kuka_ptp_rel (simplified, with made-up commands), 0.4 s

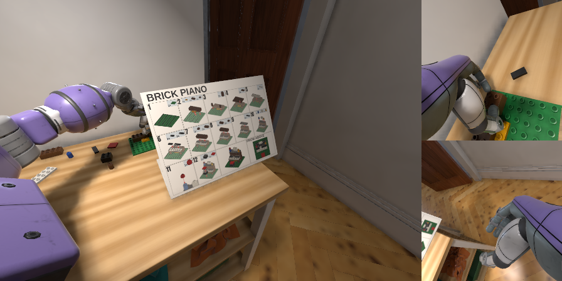R joints 108 74 -37 91 -70 91 -118, 508 -315 271, -14 81 -56, 86 -19 -48, 37, tips 15 21 124, 24 73 125, 6 72 125, -10 40 66. L joints 78 80 -39 71 76 -54 11, 540 606 33, 0 0 -100, -94 -35 0, 16, tips 17 -25 107, 18 -68 108, 7 -45 63, -10 -43 56. Torso joints 259. Base. Head 35 35. Camera 201 50 398, 67 47 -57, 57 -82 0

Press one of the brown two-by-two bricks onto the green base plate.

R: GRIP(36.9)
L: PTP_REL {A1 -0.61, A2 0.54, A3 -0.12, A4 0.20, A5 0.48, A6 0.06, A7 0.47}
L: GRIP(0.5)
